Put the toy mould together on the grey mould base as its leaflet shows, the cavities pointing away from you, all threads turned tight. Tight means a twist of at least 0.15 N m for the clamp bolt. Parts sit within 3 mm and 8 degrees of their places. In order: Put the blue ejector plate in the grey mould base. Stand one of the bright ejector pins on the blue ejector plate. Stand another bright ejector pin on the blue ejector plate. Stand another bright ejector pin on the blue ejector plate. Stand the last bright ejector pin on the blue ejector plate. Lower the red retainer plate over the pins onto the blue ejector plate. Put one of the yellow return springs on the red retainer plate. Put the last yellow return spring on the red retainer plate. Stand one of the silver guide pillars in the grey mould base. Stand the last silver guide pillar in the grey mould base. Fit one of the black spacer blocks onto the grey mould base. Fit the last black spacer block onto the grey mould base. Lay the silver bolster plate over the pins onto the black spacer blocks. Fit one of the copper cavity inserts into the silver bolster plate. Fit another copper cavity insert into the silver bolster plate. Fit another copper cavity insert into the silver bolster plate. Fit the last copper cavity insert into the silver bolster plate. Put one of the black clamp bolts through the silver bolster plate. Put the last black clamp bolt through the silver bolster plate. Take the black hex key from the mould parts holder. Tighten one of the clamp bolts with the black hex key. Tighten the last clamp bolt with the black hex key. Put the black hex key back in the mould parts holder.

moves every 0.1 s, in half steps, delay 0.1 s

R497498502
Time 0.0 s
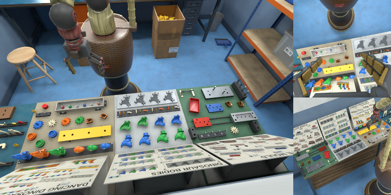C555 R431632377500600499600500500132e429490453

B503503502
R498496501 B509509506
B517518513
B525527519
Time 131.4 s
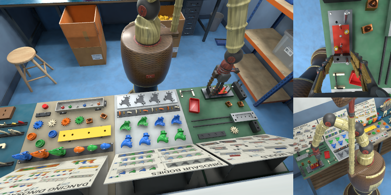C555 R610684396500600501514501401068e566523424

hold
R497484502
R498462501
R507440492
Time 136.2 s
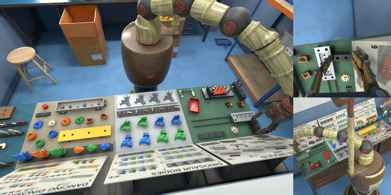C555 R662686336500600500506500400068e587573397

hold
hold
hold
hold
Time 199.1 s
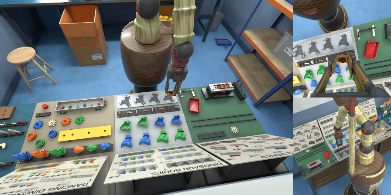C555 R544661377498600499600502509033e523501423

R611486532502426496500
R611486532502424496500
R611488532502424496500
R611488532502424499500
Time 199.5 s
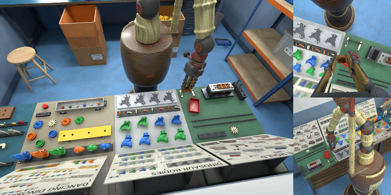C555 R567659384499600499581502559033e533501427

R612488534502424499500
R614488532500424497500
R612488534502424496500
R609488533502424496500
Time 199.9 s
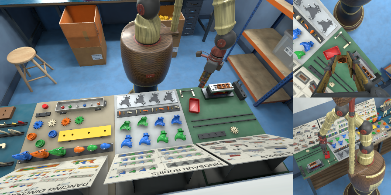C555 R590658391499600499539502592033e544503431

R608486532500428497500
R600488530500434497500
R580490523500448497500
R554492515500464497500
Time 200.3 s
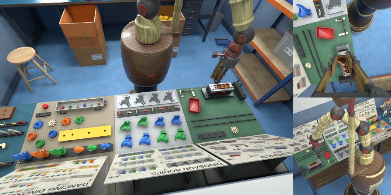C555 R611656397500600498494502600033e553506433

R526492508500480497500
hold
hold
hold
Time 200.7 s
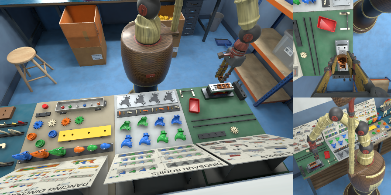C555 R614655397501600499485501599033e555506434

hold
hold
hold
R497498502
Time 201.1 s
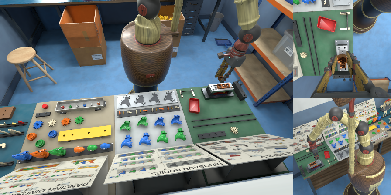C555 R614655397501600499485501599033e555506434

hold
hold
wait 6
R496494501
hold
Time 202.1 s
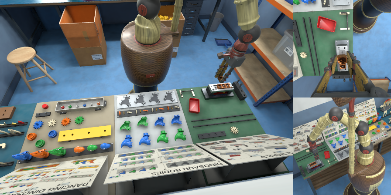C555 R614656397501600499485501599033e555506434

hold
R497496502
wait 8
R498514501
R498534501
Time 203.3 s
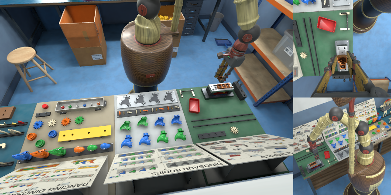C555 R614656397501600499485502599033e555507433

R497550502
R498550501500498500500
R497544502
R497534502
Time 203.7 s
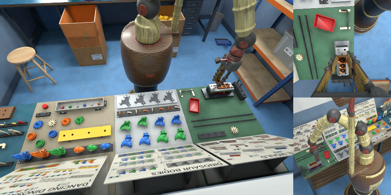C555 R614666397500600499485501599033e561513430

R497522502
R498514501
R498512501
R498512501
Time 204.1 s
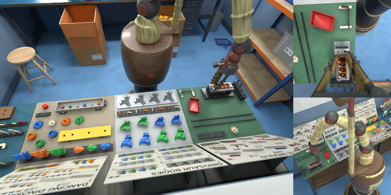C555 R614672397501600499485501599033e563516429

R498510501
R497510502
hold
hold
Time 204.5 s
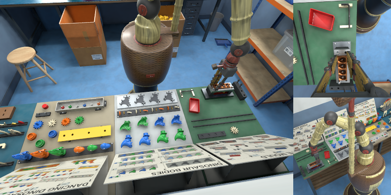C555 R614674397501600499484501599033e564517428

R497502502500500500510
R497502502500500500508
hold
hold
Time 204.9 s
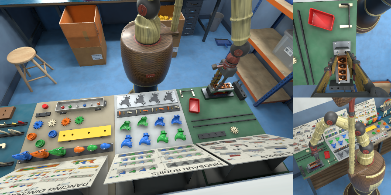C555 R614674397501600499484501599033e564517428

hold
hold
hold
hold
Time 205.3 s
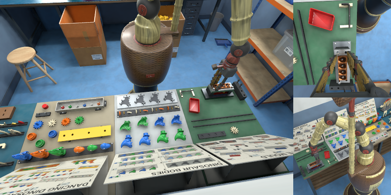C555 R614674397501600499484501599041e564518428

hold
hold
R500480503500502500500
R508462507500504500500
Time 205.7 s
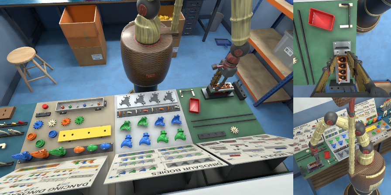C555 R614674397500600499485501599041e564517428

R539456519500514500500
R571470532500524500500
R594486540501532502500
R600498540501534502486
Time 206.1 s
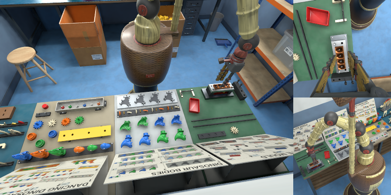C555 R627667403500600499500501600041e568517433

R600502540500534500500
R597502543500534500500
R593502541500534497500
R585502537500530497500
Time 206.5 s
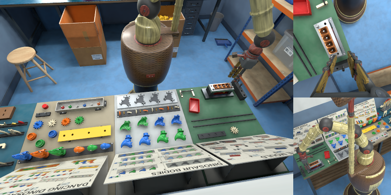C555 R648669411499600500524501597034e579524437

R566502528500522497500
R544500519500516497500
R520498510
R504496505
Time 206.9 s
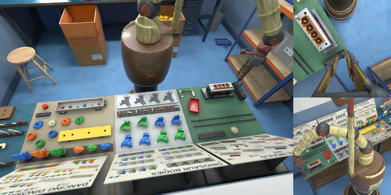C555 R658670415499600500536500593028e584529439

hold
R498496501500500500500
R498496501
hold
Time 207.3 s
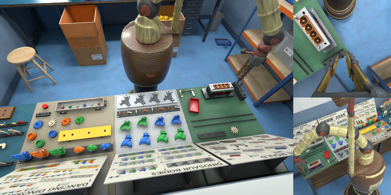C555 R658669415500600500536500593027e585529439

hold
hold
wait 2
R498514501
R501532502
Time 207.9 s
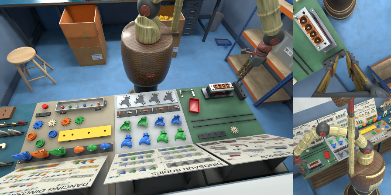C555 R658670415500600500536500593028e585529439

R500540503
R500530503
R497514502500500497500
hold
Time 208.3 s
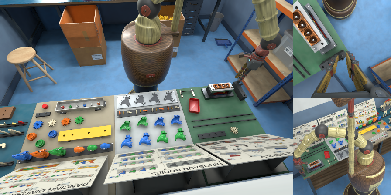C555 R659678415500600500536500593027e587534438

hold
R497496502500500500473
hold
hold
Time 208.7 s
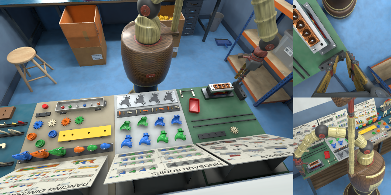C555 R659677415500600500536500593027e587534438

hold
hold
hold
hold
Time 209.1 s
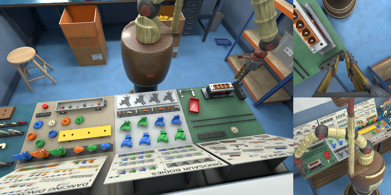C555 R659677415500600500536500593013e587534438

hold
hold
hold
hold
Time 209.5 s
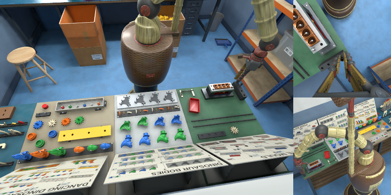C555 R659677415500600500536500593011e587534438

hold
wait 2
R498474501
R498452501
R498432501
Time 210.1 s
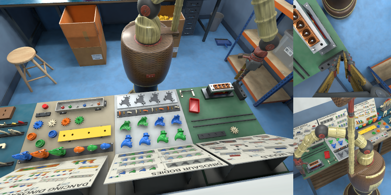C555 R659675415500600500536500593011e586531439

R494428499
R481422494500496500500
R459424488500488500500
R430440480500480500500
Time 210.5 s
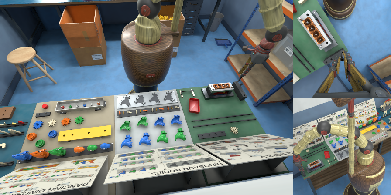C555 R656661414501600500534499594011e578521440

R406462475500474503500
R394484472500470503500
R393492470500468503500
R393498470500468503500
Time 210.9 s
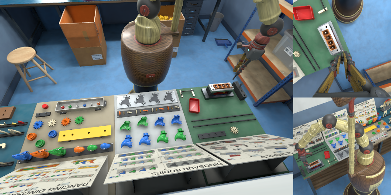C555 R638654409501600500516500599011e566511438

R393498470498470501500
R397498472500472500500
R406496475500474500500
R427496479500478503500
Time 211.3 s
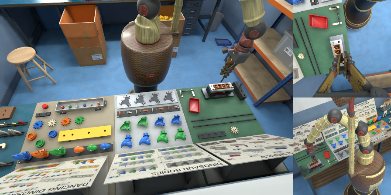C555 R617654402501600500495500600011e554505436

R450498487500486503500
R476498495498492501500
R492498499
hold
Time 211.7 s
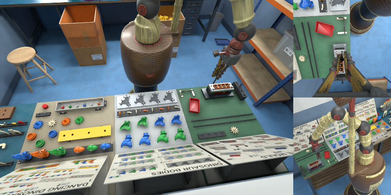C555 R608654400501600500485500599011e551504435

hold
hold
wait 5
R497514502501500502500
R498530504
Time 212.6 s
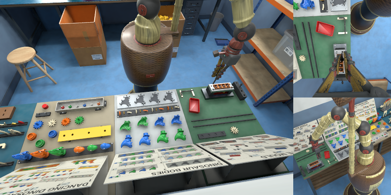C555 R608655400500600500485500599011e552505435

R498534504
R498524501500500500500
R495518504
R497520502
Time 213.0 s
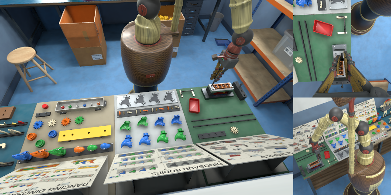C555 R608662400499600501485499599011e555509433

R497518502
R498516501
R498506501
hold
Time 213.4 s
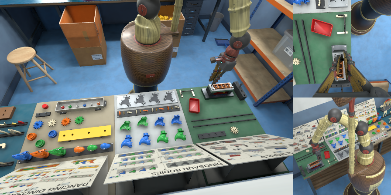C555 R608666400499600501485499599011e557511431

hold
R497510502
R498526501
R498536501
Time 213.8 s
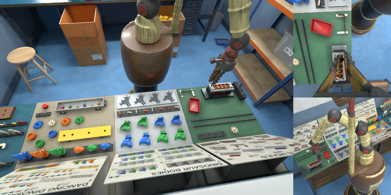C555 R608668400499600500485499599011e559512430

R498534501
R497524502
R496514501
R497504502
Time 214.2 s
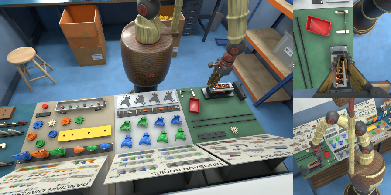C555 R608674400499600501485499599011e562516429

R497502502
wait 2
R497502502500500500510
R497502502500500500506
hold
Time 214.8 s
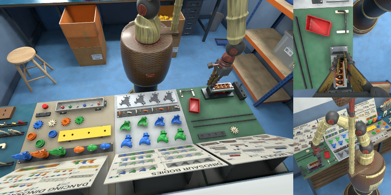C555 R608674400499600500485500599011e562516429

hold
hold
hold
R497490502
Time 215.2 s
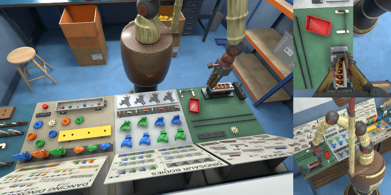C555 R608675400500600500485500599017e562516429

R500470503
R520456503
R550456507500496500500
R581470512500494500500
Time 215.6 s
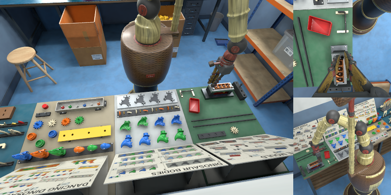C555 R613668400500600500485500599017e561513431

R600486513500492500500
R604498512500494500510
R601502512500494500500
R601504512499492498500
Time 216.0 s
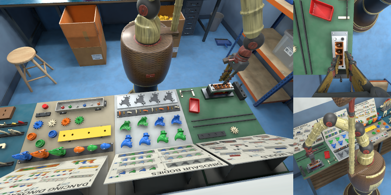C555 R631667403499600500481499598017e572519433

R600504513500492497500
R597504513500494497500
R593504511500494497500
R576504508500494497500
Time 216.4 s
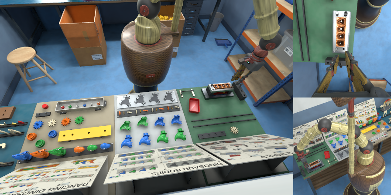C555 R652669405498600500476499597027e583529434

R555500507
R531498505
R510496503499498498500
R500496503499498498500
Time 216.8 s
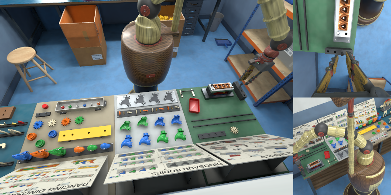C555 R663670406499600501473499596027e587533434

R497496502
hold
hold
hold
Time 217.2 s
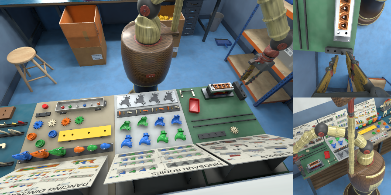C555 R663670406499600500473500596027e587533434

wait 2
R500514503
R501530504
R498538504
R500528503
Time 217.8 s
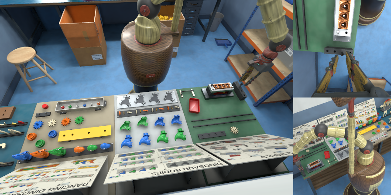C555 R663674406499600500473500596027e589537434

R497514502
hold
hold
R498494501499500498473
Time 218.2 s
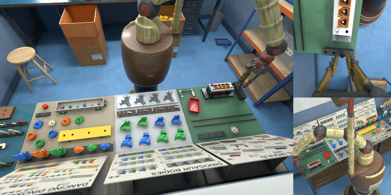C555 R663677406499600500473500596027e589538434

R498496501
hold
hold
hold
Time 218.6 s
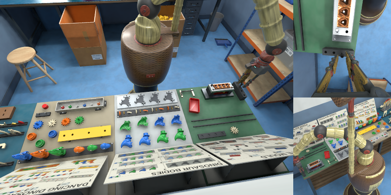C555 R663677406500600500473500596025e589538434

hold
hold
hold
hold
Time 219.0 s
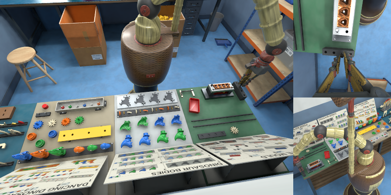C555 R663677406500600500473500596012e589538434

hold
hold
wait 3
R498476501
R498454501
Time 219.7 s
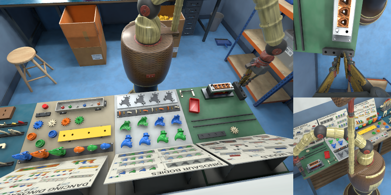C555 R663677406500600500473500596012e589537434

R498434501
R488432501500502500500
R464436499500506500500
R436442498501512502500
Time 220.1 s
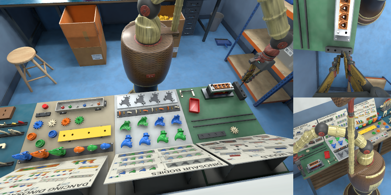C555 R662665406501600499474501596012e583528435

R418448496501514502500
R416454495501514502500
R433468497501512502500
R456478498501510502500
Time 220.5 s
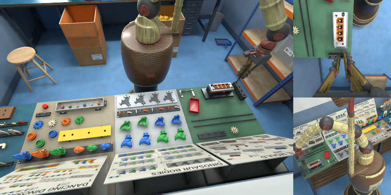C555 R646656405501600500483500598012e572516436

R479488498
hold
hold
R497496502
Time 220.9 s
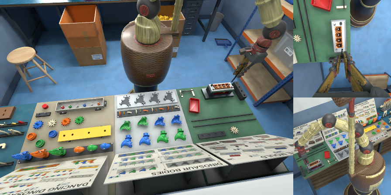C555 R643654405500600501486499599012e570515436

hold
hold
hold
R497496502
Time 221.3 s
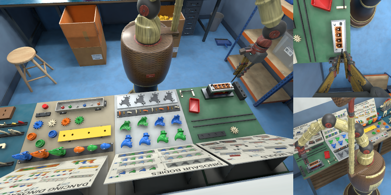C555 R642654405500600501486500599012e570515436

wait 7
R498496501
hold
hold
R498496501
hold
R498498501
R498514504497500500500
R496530505
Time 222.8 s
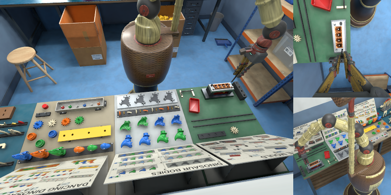C555 R643655405500600500486500599012e570515436

R496534505497500500500
R497524502
R498520501
R496520501
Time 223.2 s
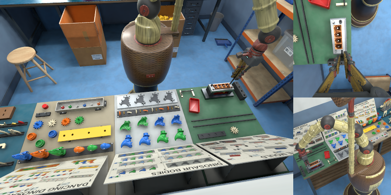C555 R643662405500600499486501599012e573519435

R496520501
R498514501
R498506501
hold
